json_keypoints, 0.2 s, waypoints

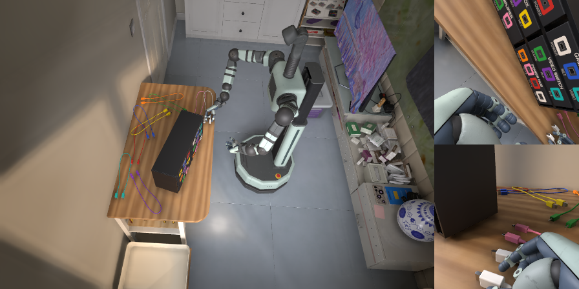R 511 -14 14, 7 75 -66, 99 -10 -1, 12, tips 12 22 105, 13 57 105, 5 37 62, -8 34 55. L 416 305 219, 27 -95 -19, -43 -29 86, 24, tips 12 -21 104, 18 -58 106, 3 -57 105, -10 -58 102. Base. Camera 634 1270 1658, -8 -54 -83, -100 7 5
{"right": {"points": [502.6, -103.7, 92.7, 495.5, -12.2, 13.8, 527.5, -15.5, 13.7], "thumb": [12.1, 22.0, 104.6], "index": [13.1, 57.0, 105.3], "middle": [5.3, 36.5, 62.3], "ring": [-8.3, 33.9, 55.5]}, "left": {"points": [383.8, 418.7, 241.0, 406.7, 299.0, 237.4, 425.3, 311.6, 200.1], "thumb": [12.4, -21.4, 104.1], "index": [17.6, -57.9, 105.6], "middle": [3.5, -57.3, 105.0], "ring": [-10.4, -57.8, 102.2]}, "base": [0.0, 0.0, 0.000]}

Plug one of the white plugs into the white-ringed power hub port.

{"right": {"points": [501.0, -103.5, 86.8, 495.6, -11.9, 7.8, 527.4, -15.7, 7.7], "thumb": [12.2, 22.4, 103.9], "index": [12.4, 56.9, 105.9], "middle": [5.2, 36.6, 62.6], "ring": [-8.1, 33.9, 56.2]}, "left": {"points": [384.2, 418.9, 241.2, 406.2, 299.0, 236.7, 425.1, 311.8, 199.6], "thumb": [13.0, -20.9, 105.0], "index": [17.6, -58.1, 105.3], "middle": [3.5, -57.4, 105.2]}}
